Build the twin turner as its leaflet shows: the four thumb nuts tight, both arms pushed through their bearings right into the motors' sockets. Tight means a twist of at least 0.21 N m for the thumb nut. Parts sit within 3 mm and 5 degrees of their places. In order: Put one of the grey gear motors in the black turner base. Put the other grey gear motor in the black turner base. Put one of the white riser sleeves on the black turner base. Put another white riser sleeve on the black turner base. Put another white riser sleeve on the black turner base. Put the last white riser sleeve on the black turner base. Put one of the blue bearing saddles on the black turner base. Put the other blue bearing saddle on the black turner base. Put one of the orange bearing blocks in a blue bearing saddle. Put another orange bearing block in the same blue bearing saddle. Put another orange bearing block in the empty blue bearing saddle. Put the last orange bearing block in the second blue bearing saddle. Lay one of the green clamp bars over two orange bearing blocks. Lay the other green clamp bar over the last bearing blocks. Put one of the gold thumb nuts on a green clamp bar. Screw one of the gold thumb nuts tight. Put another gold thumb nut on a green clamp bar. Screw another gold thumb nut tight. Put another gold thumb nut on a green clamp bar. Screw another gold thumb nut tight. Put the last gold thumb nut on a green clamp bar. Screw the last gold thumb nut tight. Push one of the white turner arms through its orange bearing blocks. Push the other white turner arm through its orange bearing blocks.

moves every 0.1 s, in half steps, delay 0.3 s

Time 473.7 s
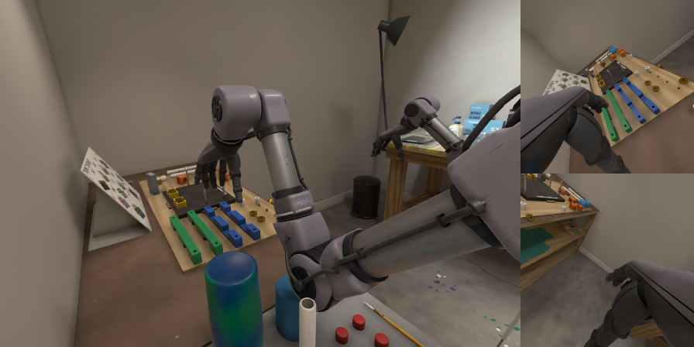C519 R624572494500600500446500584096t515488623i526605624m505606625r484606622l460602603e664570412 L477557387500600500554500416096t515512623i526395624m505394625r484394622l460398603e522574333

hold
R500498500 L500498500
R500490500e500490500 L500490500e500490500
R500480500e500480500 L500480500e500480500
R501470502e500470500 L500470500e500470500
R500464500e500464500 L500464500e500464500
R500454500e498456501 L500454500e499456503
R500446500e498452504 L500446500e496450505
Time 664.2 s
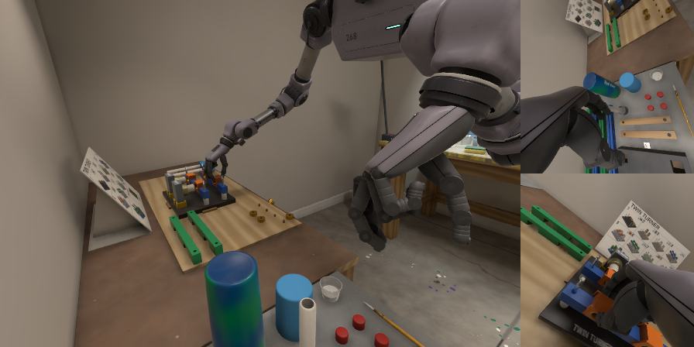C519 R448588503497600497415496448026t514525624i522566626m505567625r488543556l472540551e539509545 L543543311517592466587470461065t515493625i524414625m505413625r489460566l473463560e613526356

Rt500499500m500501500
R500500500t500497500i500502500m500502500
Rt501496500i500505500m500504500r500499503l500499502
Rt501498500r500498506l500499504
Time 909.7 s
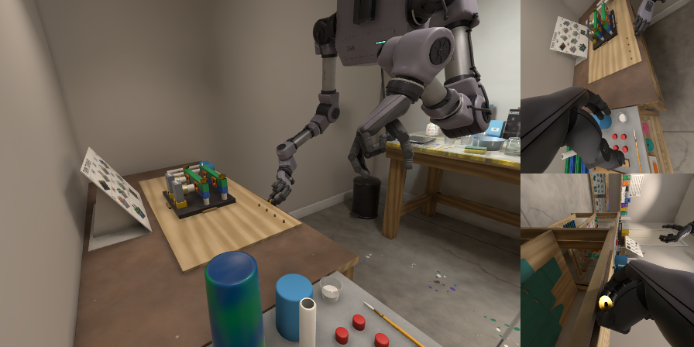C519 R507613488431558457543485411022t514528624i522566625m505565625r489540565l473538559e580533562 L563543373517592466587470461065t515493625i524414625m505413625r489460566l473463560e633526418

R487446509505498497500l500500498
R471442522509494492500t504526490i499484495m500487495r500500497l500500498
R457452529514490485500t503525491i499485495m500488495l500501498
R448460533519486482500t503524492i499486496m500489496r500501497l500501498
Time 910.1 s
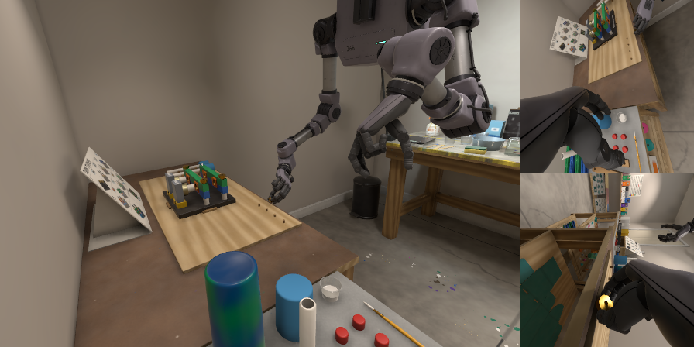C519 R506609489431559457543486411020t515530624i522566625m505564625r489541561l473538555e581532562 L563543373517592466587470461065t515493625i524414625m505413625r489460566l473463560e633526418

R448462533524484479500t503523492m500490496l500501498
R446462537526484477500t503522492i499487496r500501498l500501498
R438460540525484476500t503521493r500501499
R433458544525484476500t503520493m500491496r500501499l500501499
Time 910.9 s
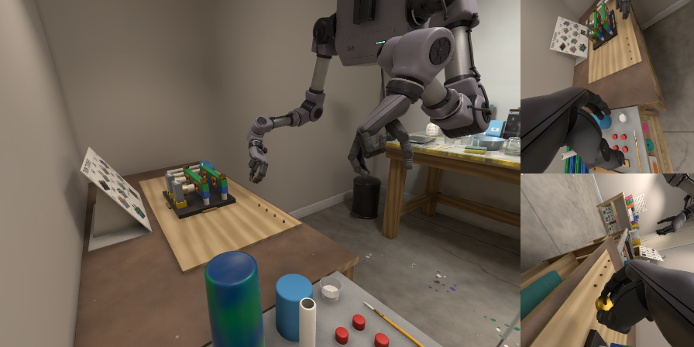C519 R488593503458584466557496418020t515530624i522566625m505563624r488542556l472540551e561530571 L563543373517592466587470461065t515493625i524414625m505413625r489460566l473463560e633526418

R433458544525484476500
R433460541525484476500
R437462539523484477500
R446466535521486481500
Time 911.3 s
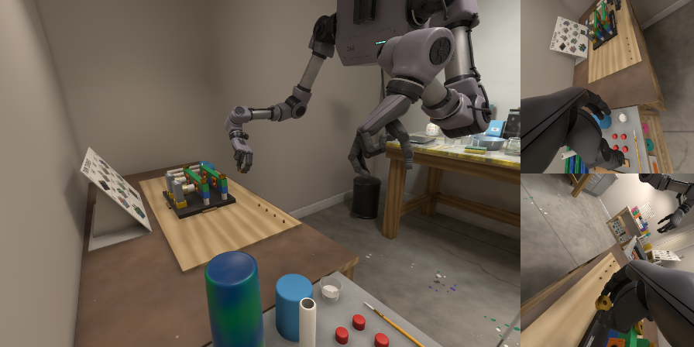C519 R473584514478596480567500426020t515529624i522566625m505563624r488543556l472540551e541525568 L563543373517592466587470461065t515493625i524414625m505413625r489460566l473463560e633526418

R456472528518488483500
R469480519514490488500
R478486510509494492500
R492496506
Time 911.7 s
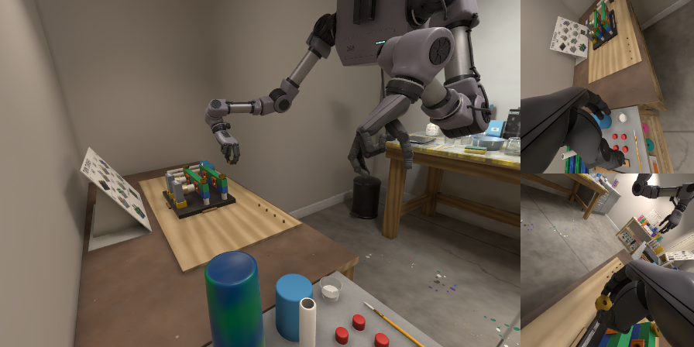C519 R461576523494600495575501433020t515529624i522566625m505563624r488543556l472540551e521516557 L563543373517592466587470461065t515493625i524414625m505413625r489460566l473463560e633526418

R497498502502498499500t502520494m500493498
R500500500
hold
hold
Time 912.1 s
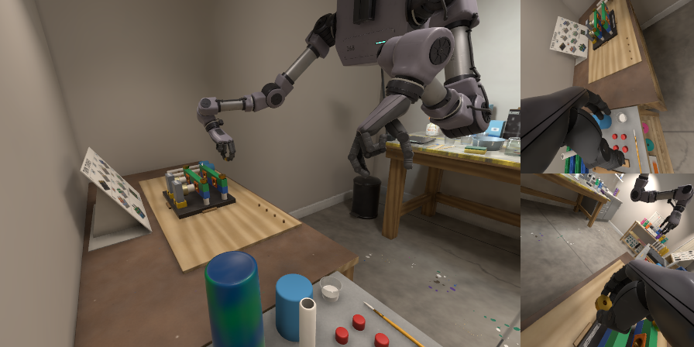C519 R457574526500600500577500436020t515529624i522566625m505563624r488543556l472540551e513510550 L563543373517592466587470461065t515493625i524414625m505413625r489460566l473463560e633526418

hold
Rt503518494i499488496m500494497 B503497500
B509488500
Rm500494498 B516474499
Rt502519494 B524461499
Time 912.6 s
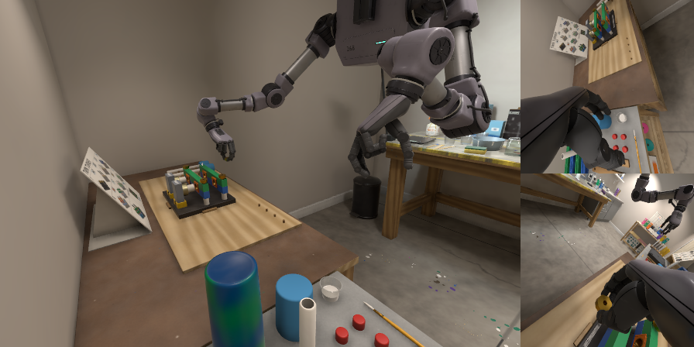C519 R457574526500600500577500437020t514529624i522566625m505563625r488543556l472540551e513509550 L563543373517592466587470461065t515493625i524414625m505413625r489460566l473463560e633526418

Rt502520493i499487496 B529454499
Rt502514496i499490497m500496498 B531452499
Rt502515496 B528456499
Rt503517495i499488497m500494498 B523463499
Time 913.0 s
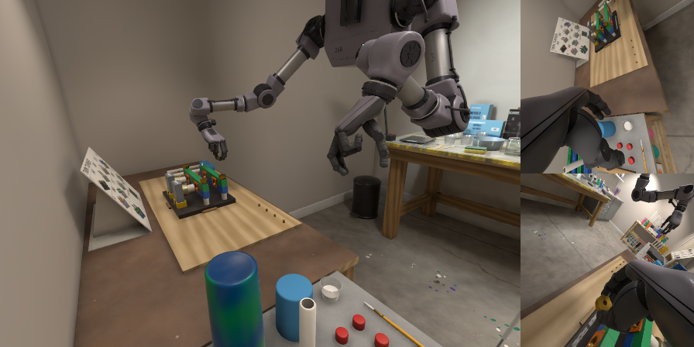C519 R448574531500600500577500436020t515529624i522566625m505563625r488543556l472540551e503510555 L553543378517593466587470460065t515493625i524414625m505413625r489460566l473463560e623526422

Rt502514496i499490497m500496498 B515476499
Rm500496499 B506489500
Rt503515495i499489497m500495498
Rt503514496i499490497m500496499
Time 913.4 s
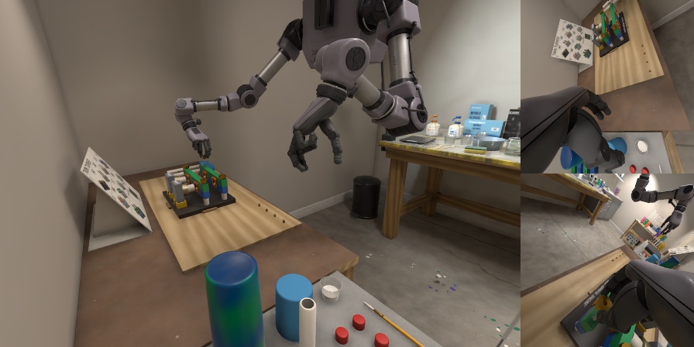C519 R426574542500600500577500436020t514529624i522566625m505563625r488543556l472540551e483509564 L530543388517592466587470460065t515493625i524414625m505413625r489460566l473463560e602526432

hold
Rt502515496i499489497
Rt502518495i499488497m500494498
Rt502520493i499487496m500493497
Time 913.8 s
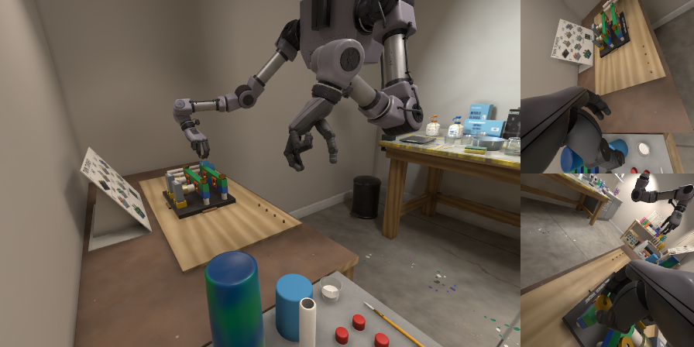C519 R425574542500600500577500436020t515529624i522566625m505563625r488543556l472540551e480509566 L530543389517592466587470460065t515493625i524414625m505413625r489460566l473463560e599526433

Rt502522492i499485495m500492496
Rt503521493m500492497
Rm500493497
Ri499486496
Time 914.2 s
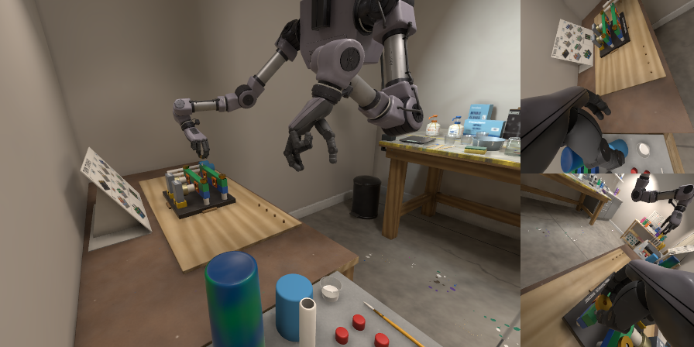C519 R425574542500600500577500436020t515530624i522566625m505563625r488543556l472540551e480509566 L530543389517592466587470460065t515493625i524414625m505413625r489460566l473463560e600526433

R499504498
R499514496
R500520493t503520494i499487496m500494498
R498516494
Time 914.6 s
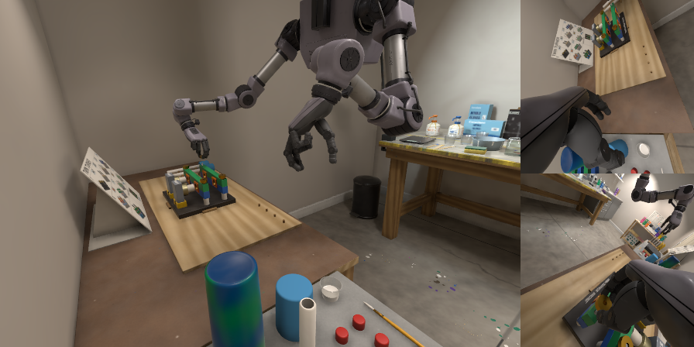C519 R425574542500600500577500436020t515529624i522566625m505563624r488543556l472540551e480509566 L530543389517592466587470460065t515493625i524414625m505413625r489460566l473463560e600526433

R498510497
Rt502518494
Rt502512496i499490497m500497499
Rt502512497
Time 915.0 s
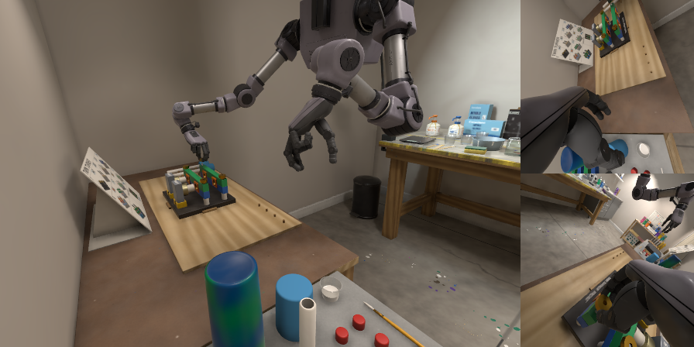C519 R425577541500600500577500436020t515530624i522566625m505563625r488543556l472540551e479508563 L530543389517592466587470460065t515493625i524414625m505413625r489460566l473463560e599526433

hold
Rt502514496
Rt502515496
hold
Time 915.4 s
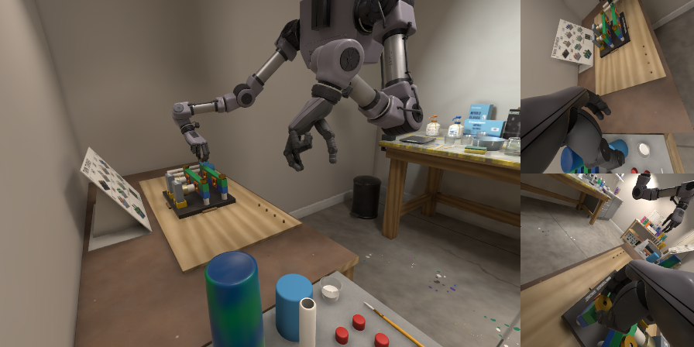C519 R424578541500600500577500436021t515529624i522566625m505563625r488543556l472540551e479508563 L530543389517592466587470460065t515493625i524414625m505413625r489460566l473463560e599526433

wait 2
R497504499498498501500
R494508499497498502500
R495508496
R499510498
R499510498
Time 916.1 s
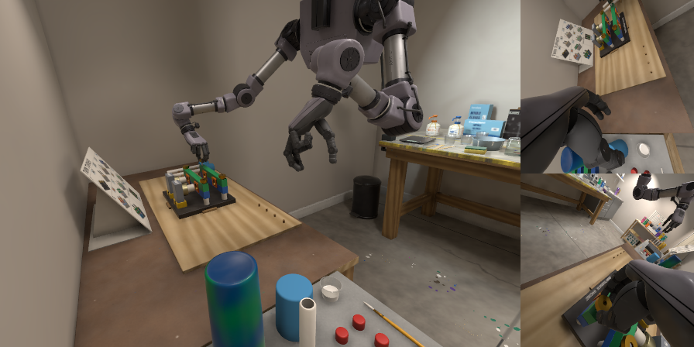C519 R424578541500600500577500437021t515529624i522566625m505563625r488543556l472540551e479508563 L530543389517592466587470460065t515493625i524414625m505413625r489460566l473463560e599526433

R500508500
R500504500
hold
hold
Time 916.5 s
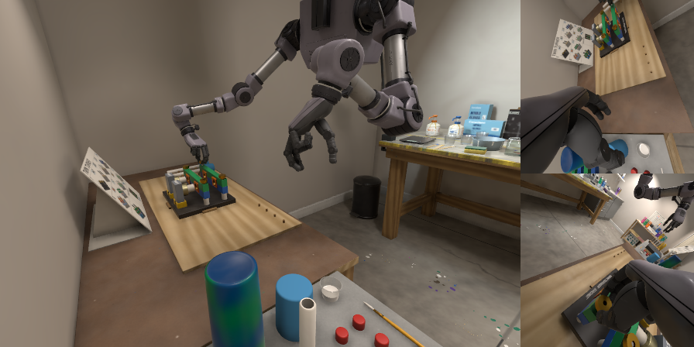C519 R424580541499600498578500437021t515529624i522566625m505563625r488543556l472540551e477507561 L530543389517592466587470460065t515493625i524414625m505413625r489460566l473463560e599526433

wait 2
R500504500
R500508500
hold
Rt503515496i499490497m500496499
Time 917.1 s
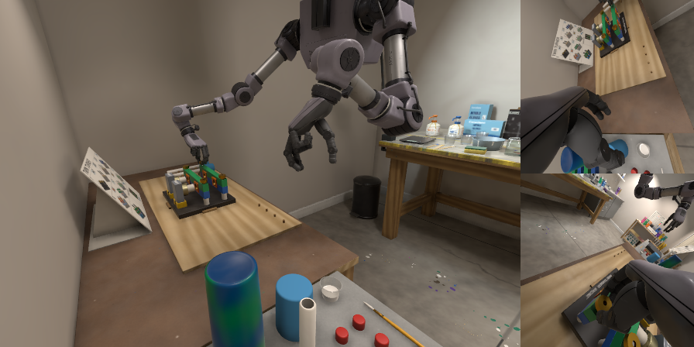C519 R424581541499600498578500437021t514529624i522566625m505563625r488543556l472540551e477506561 L530543389517592466587470460065t515493625i524414625m505413625r489460566l473463560e599526433

Rt503518494i499488496m500495498
Rt503520493i499487496m500494498
R502504499500508500500t503522493
R500504500500544500500i499486496m500493498
R501504502500584500500t504523492
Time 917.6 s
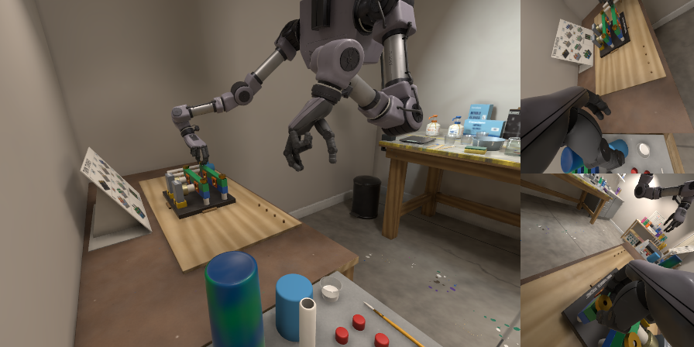C519 R423581541499600498578500437020t515529624i522566625m505563625r488543556l472540551e477506560 L530543389517592466587470460065t515493625i524414625m505413625r489460566l473463560e600526433

R501504502497604499500
R501504502497612499500t503521493
R503504501496610498500
R503504501496610498500
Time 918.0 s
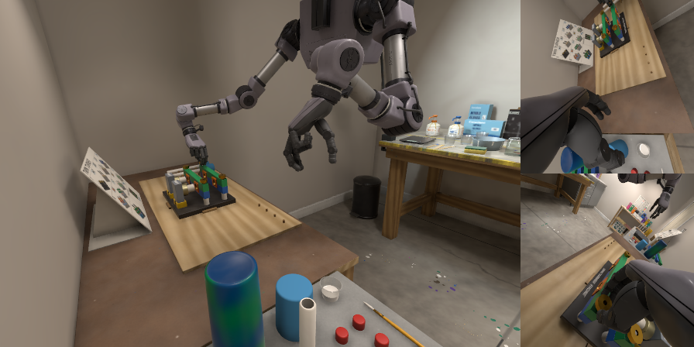C519 R423581541499600499563500423020t515530624i522566625m505563625r488543556l472540551e483512570 L530543389517593466587470460065t515493625i524414625m505413625r489460566l473463560e600526433

R503504501497610499500t503519494i499487496m500495498
R502504499498610501500
R503504498498610501500t503518494
R502502499497608499500i499488496m500496498
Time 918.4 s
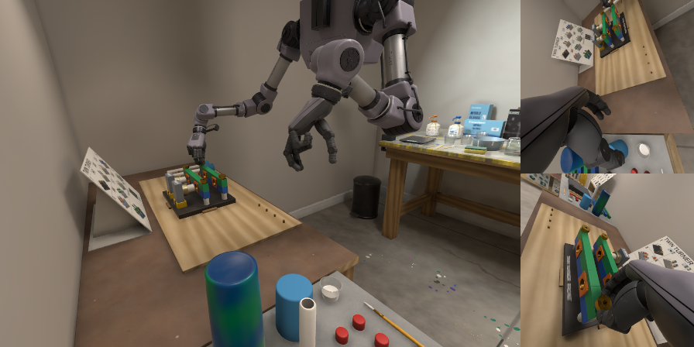C519 R423581541500600499479499402019t515529624i522566625m505563625r488543556l472540551e502521589 L530543389517593466587470460065t515493625i524414625m505413625r489460566l473463560e600526433

R502504499497610499500
R501502497498610501500t503520493m500495498
R501502497500610500500t504522493i499487496m500494498
R501502497502612499500t504524492i499486496
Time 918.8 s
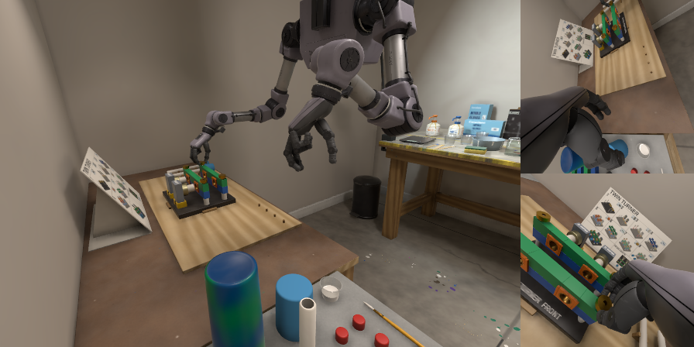C519 R424582541500600499422499438020t514529624i522565625m505563625r488543556l472540551e518528586 L530543389517593466587470460065t515493625i524414625m505413625r489460566l473463560e600526433

R501502497502610499500t505524492m500493498
R501502497502612499500m500494498
R499502498500610500500t505523492
R499502498499612498500
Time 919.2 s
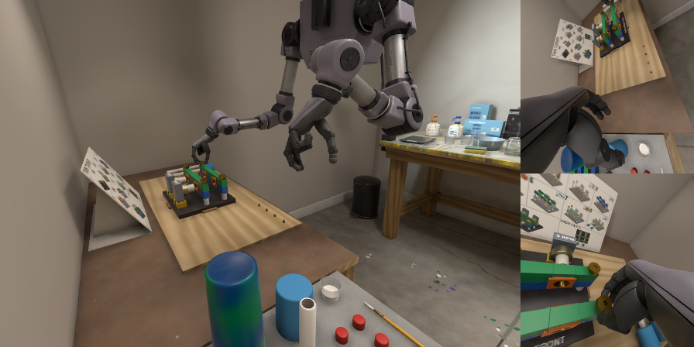C519 R424582541500600497401500512020t514529624i522565625m505563624r488543556l472540551e524532568 L530543389517592466587470460065t515493625i524414625m505413625r489460566l473463560e599526433

R499502498501612497500t505522493i499487496m500495498
R499502498501606497500t504516495i499491497m500496499
R499502498501582497500t501506499i500497499m500499500
R499500498501552497500t500499500i500501500m500500501
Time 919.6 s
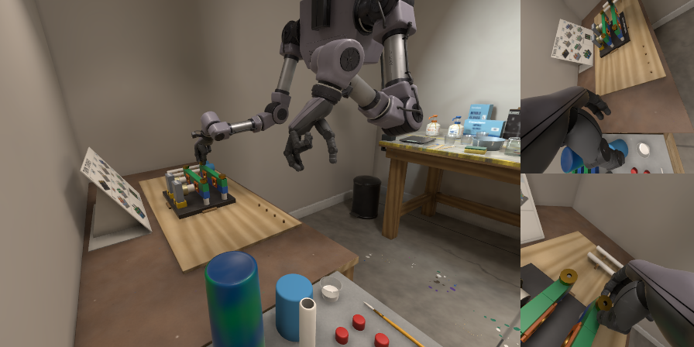C519 R424582541498600497439501579020t514529624i522565625m505562624r488543556l472540551e514529551 L530543389517592466587470460065t515493625i524414625m505413625r489460566l473463560e599526433

Rm500501500
R500498500500500500500t501499500
R500498500500458500500i500501500m500500499
R498500501501416502500t501497500i500503500m500502499
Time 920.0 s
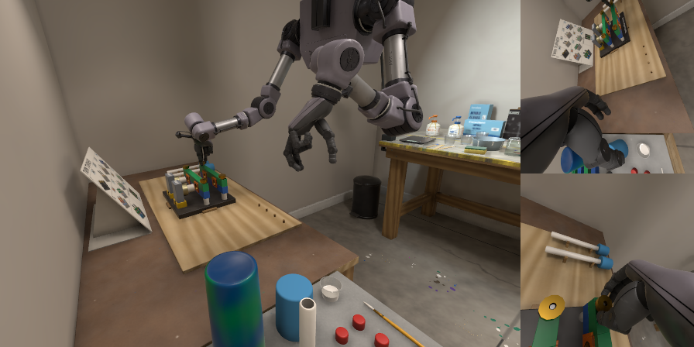C519 R424582541498600498504502600022t513528624i522566625m505564625r488543556l472540551e500521542 L530543389517592466587470460065t515493625i524414625m505413625r489460566l473463560e599526433

R501500502501394502500t500496500i500504500m500504500
R500500500499394503500t500497500m500504500
R498500501501394504500i500501500r500500501l500500501
R499500503501390504500i500499500r500499505l500499504
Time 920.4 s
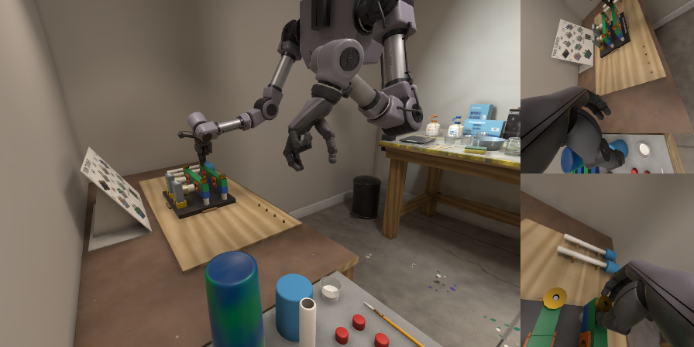C519 R424581541499600498476502597026t514526624i522568625m505566625r488543556l472540551e507525546 L530543389517592466587470460065t515493625i524414625m505413625r489460566l473463560e599526433

R501500502499390503500i500499500l500499504
R498498501499390503500t501500500r500499505l500499505
R498498501499390503500r500499505l500499504
R498498501499392503500r500499505l500499504
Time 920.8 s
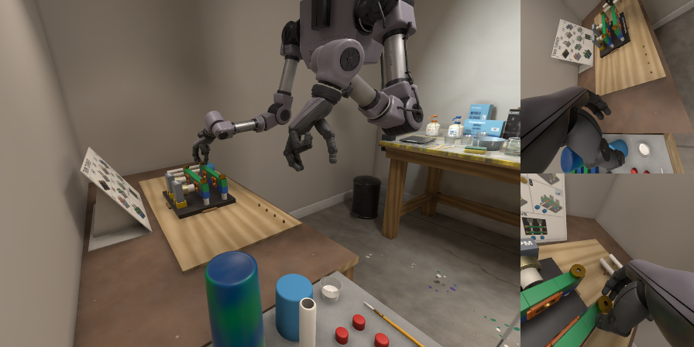C519 R424582541499600498415500552032t514523624i523571625m505569625r488542557l472540552e521532560 L530543389517593466587470460065t515493625i524414625m505413625r489460566l473463560e600526433

R498500501499392503500m500501501r500499503
R498500501498394501500r500499502l500499501
R497498499498392501500
R497496499498392501500
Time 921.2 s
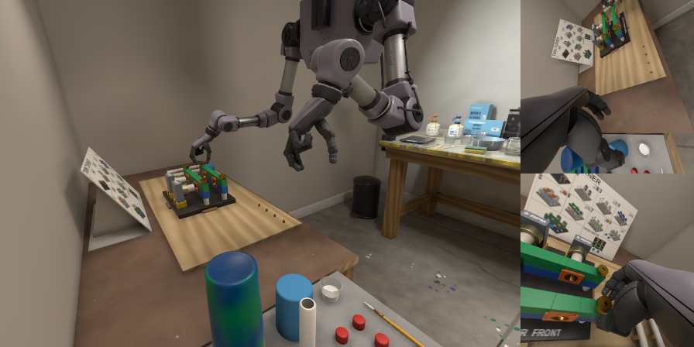C519 R424581541499600499401499485032t515523624i523570625m505570625r489541563l473539558e523531579 L530543389517593466587470460065t515493625i524414625m505413625r489460566l473463560e600526433

R499498498497392499500
R499498498499392498500
R497496499500392500500
R499496498500392500500
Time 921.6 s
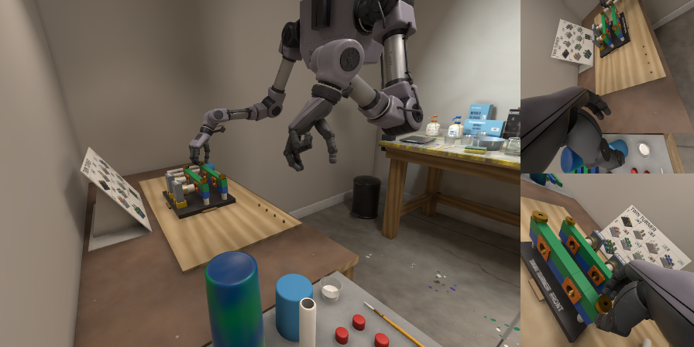C519 R424582541498600500449499414032t515523624i523570625m505571626r489540566l473537559e510524591 L530543389517592466587470460065t515493625i524414625m505413625r489460566l473463560e600526433

R499498498502390499500
R501498497502396499500t500501500i500499500m500498500
R502494496501418497500t500505500i500495500m500494500
R503494498502446496500
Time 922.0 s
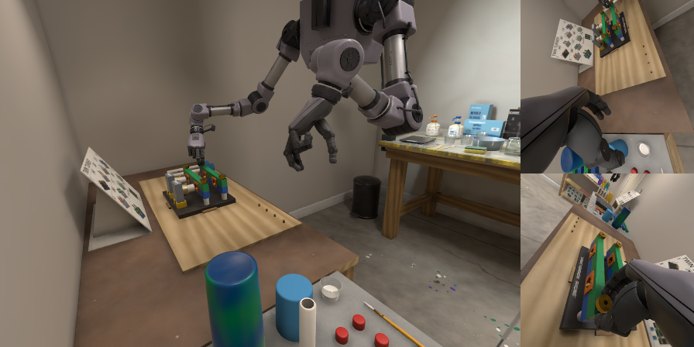C519 R423582541497600499515499401032t515523624i523570625m505571626r489540566l473537559e492517581 L530543389517592466587470460065t515493625i524414625m505413625r489460566l473463560e599526433

R503498501503474498500t500504500i500495500m500495500
Rt500499500i500499500m500499500
Rt501510498i500494499m500495498r500500499l500500499
Rt502520494i499490497m500491496r500500497l500500498
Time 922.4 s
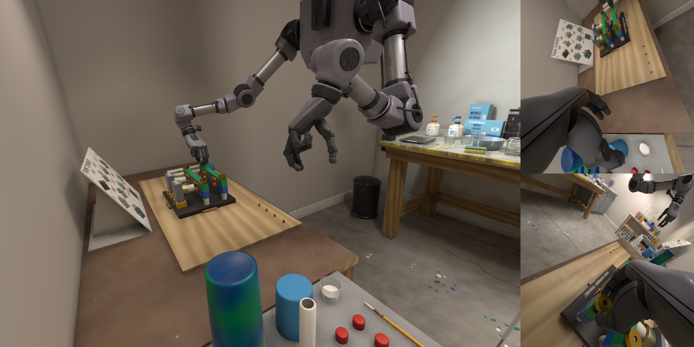C519 R424581541498600497575500434025t515527624i522567625m505566626r489540566l473537559e478508563 L530543389517592466587470460065t515493625i524414625m505413625r489460566l473463560e599526433

Rt502522493i499489496m500490495l500500497
Rt502514496i499492498m500494498r500500497
R500500500500522500500t502512497i499493498m500495498r500500497l500500498
R498500501499564498500t502514496i499492498r500500497l500500498
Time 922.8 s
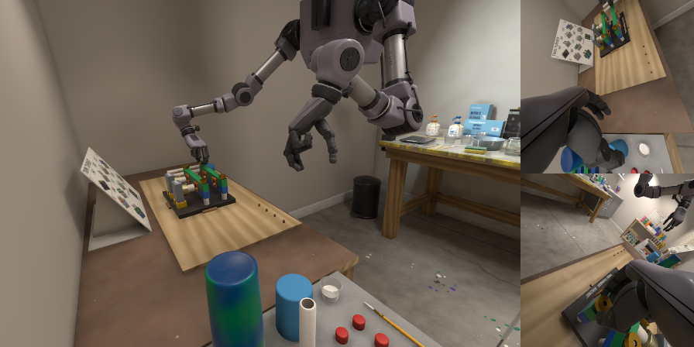C519 R424581541498600498577500436021t515528624i522566626m505563625r489540565l473537558e478507561 L530543389517592466587470460065t515493625i524414625m505413625r489460566l473463560e599526433

R501500502499598498500t501512497i499493498m500496498r500500497l500500498
R501500502499608498500t501513496m500495498r500501497l500501498
R501500502496608498500t502514496i499491498l500501498
R501500502494610499500m500494498r500501498l500501498
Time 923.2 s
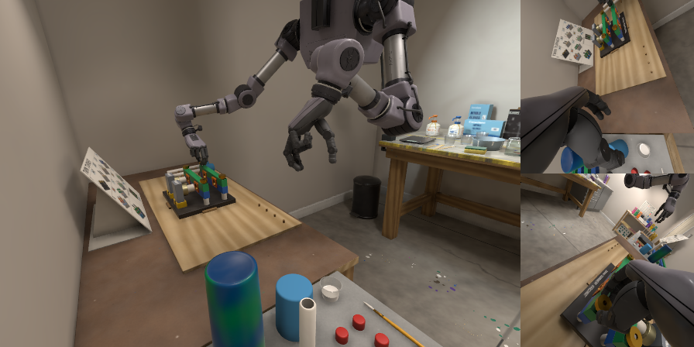C519 R423582541499600499562500421020t515529624i522566625m505563625r489540561l473537555e482511567 L530543389517592466587470460065t515493625i524414625m505413625r489460566l473463560e600526433

R503500501496610501500i499491497r500501498l500501498
R502500499497608499500
R502500499497610499500
R502498499498610501500t503513496i499492498r500501499l500501499
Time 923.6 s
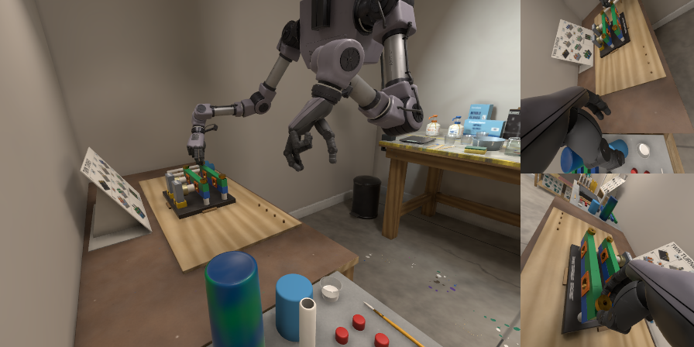C519 R423582541500600499488499401020t514529624i522566626m505563625r488541558l473538553e500520588 L530543389517593466587470460065t515493625i524414625m505413625r489460566l473463560e600526433

R502498499498608501500
R501498497498610501500t503514496i499491498
R501500497500612500500
R501498497500610500500
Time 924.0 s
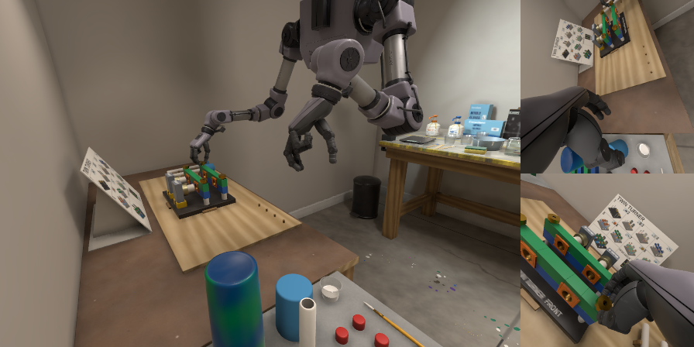C519 R424582541500600499421499438020t514529624i522566625m505563625r488542556l472539551e517527588 L530543389517593466587470460065t515493625i524414625m505413625r489460566l473463560e600526433

R501498497500610500500
R498498497502612499500
R498498497501612497500
R498498497501608497500
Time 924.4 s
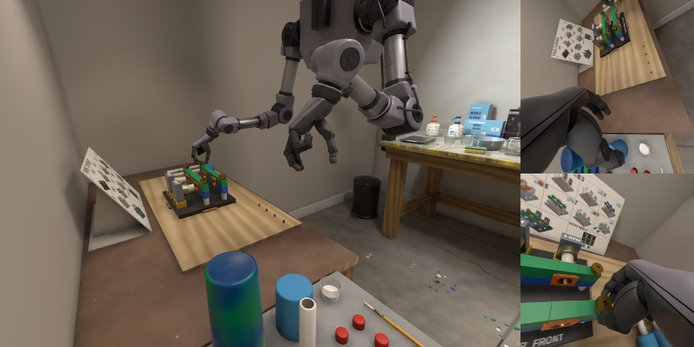C519 R424582541499600497401500512020t515529624i522566626m505563625r488543556l472540551e524532571 L530543389517592466587470460065t515493625i524414625m505413625r489460566l473463560e599526433

R499498498501608497500
R499498498501608497500t503513496i499492497m500496498
R499498498501594497500t502507499i500496499m500498500
R499496498502566499500t500501500i500500501m500500501
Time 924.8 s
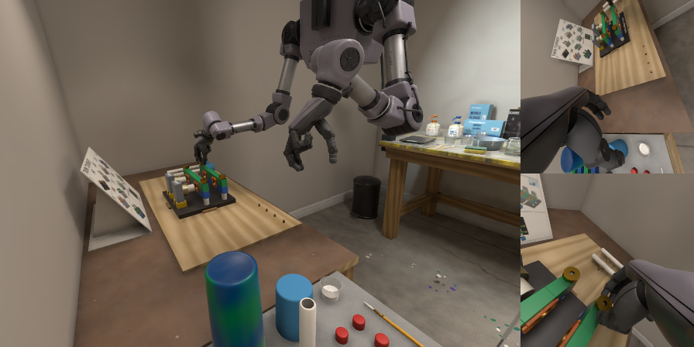C519 R424582541499600497432502574020t514529624i522566625m505563625r488543556l472540551e516530553 L530543389517592466587470460065t515493625i524414625m505413625r489460566l473463560e599526433

R497498499502538499500t500499500i500501500m500501500
hold
R498500501500480500500i500501499m500501499
R500502500500434500500t501499500i500501500
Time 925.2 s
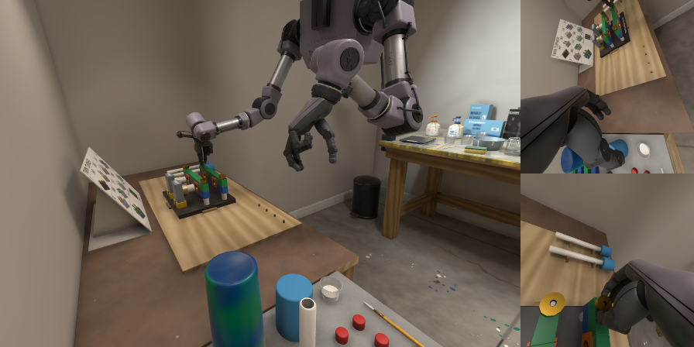C519 R424581541498600498500502600022t514528624i522566626m505564625r488543556l472540551e502522543 L530543389517592466587470460065t515493625i524414625m505413625r489460566l473463560e599526433

R503502501501402502500t500497500i500504501m500503500
R501500502501392502500t500496500i500503500m500503500
R500500500502390503500t500498500m500503500
R498500501501390504500m500502500r500499503l500499503
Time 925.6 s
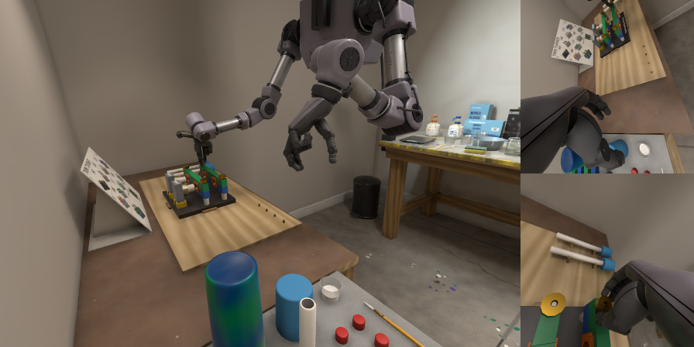C519 R424581541498600498495502600025t514526624i522567625m505565625r488543556l472540551e504524545 L530543389517592466587470460065t515493625i524414625m505413625r489460566l473463560e599526433

R501500502499392503500r500499505l501498505
R501500502499392503500m500501500r500499506l501498507
R500500500499392503500r500499506
R498500501499392503500r500499505l500500503
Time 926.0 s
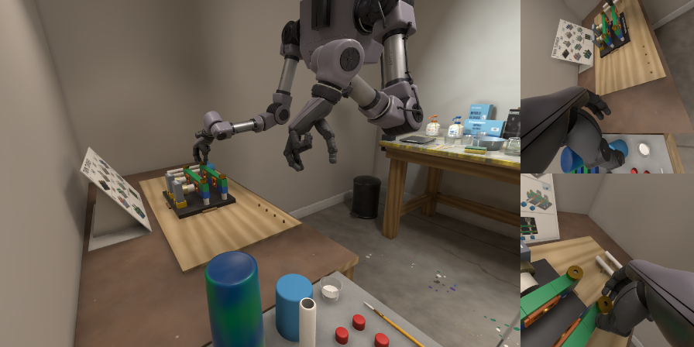C519 R424582541499600499426500568031t514523624i523570625m505569625r488543556l472540551e520531558 L530543389517593466587470460065t515493625i524414625m505413625r489460566l473463560e600526433

R498498501499392503500l500500502
R497498499498392501500
R497498499498392501500r500500501
R497498499498392501500
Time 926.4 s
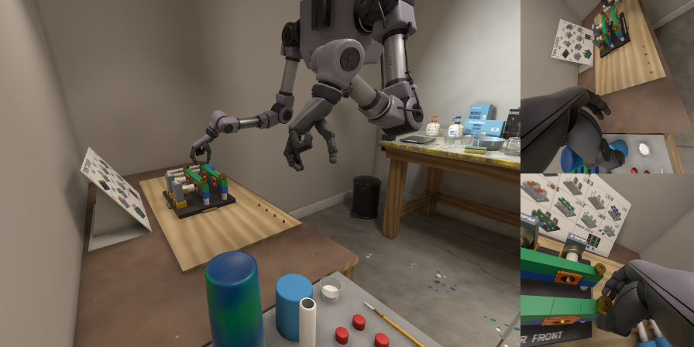C519 R424582541499600499401499485032t514523624i523571625m505570625r489541564l473538558e524531576 L530543389517593466587470460065t515493625i524414625m505413625r489460566l473463560e600526433

R500498500498392501500
R500498500499392498500
R497496499499390498500
R496496498499392498500
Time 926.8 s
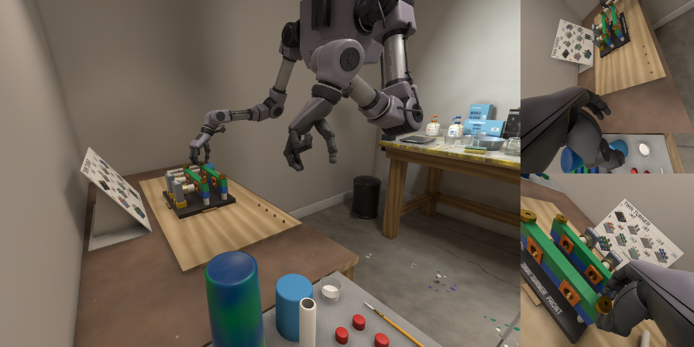C519 R424582541498600500441499419032t514523624i523571625m505570625r489540566l473538559e512525590 L530543389517592466587470460065t515493625i524414625m505413625r489460566l473463560e600526433

R499498498500392500500
R501498497502392499500
R502496496502406499500t501503500i500497500m500497500
R502496496501434497500t501504500i500495500m500496500
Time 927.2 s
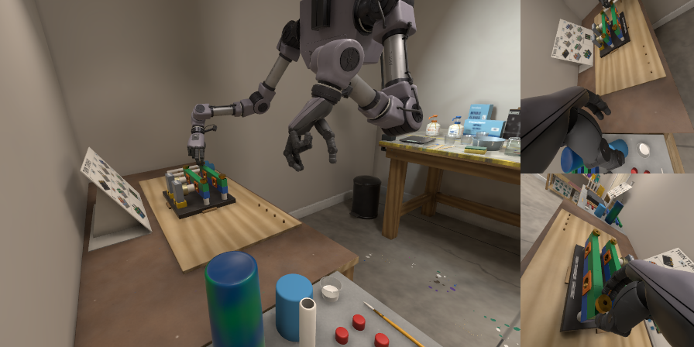C519 R423582541498600499506499400032t514523624i523571625m505570625r489540566l473538559e494518583 L530543389517592466587470460065t515493625i524414625m505413625r489460566l473463560e599526433

R504498499503462498500t500504500m500496500
R502498499503484498500t500504500i500495500m500496500
Rt500501500i500499500m500499500
Rt501511497i500494498m500496498r500500499l500500499
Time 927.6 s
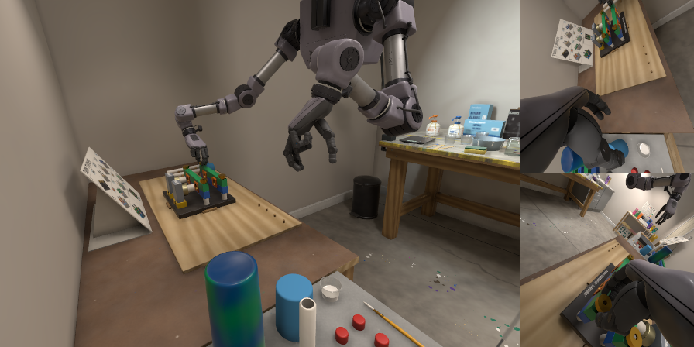C519 R423582541498600497572500431027t515526624i522568625m505568625r489540566l473538559e479508564 L530543389517592466587470460065t515493625i524414625m505413625r489460566l473463560e599526433

Rt502522493i499488496m500491496r500500497l500500497
R500500500500524500500t503526490i499486495m500489495
R500500500500566500500t503524491r500500497l500500498
R501498502499596498500t503522492i499487496m500492497r500500497l500500498
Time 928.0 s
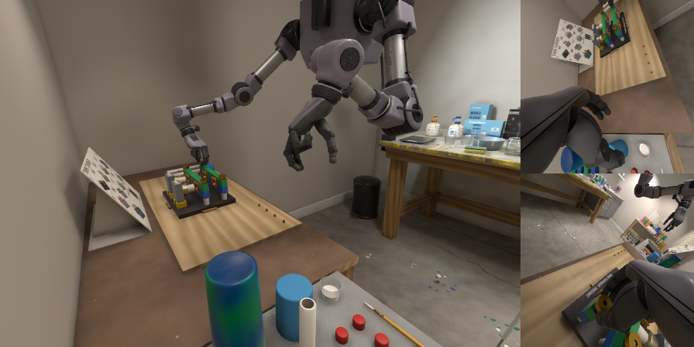C519 R423582541499600498577500436024t515527624i522567626m505565625r489540566l473538559e477506560 L530543389517592466587470460065t515493625i524414625m505413625r489460566l473463560e599526433

R501498502496608498500t503524492i499485496m500491497l500500498
R501498502496610498500t504523492i499486496r500500497l500500498
R502498499496610498500t504521493m500492497l500501498
R502500499497608499500t504519494i499488496m500493497r500501497l500501498
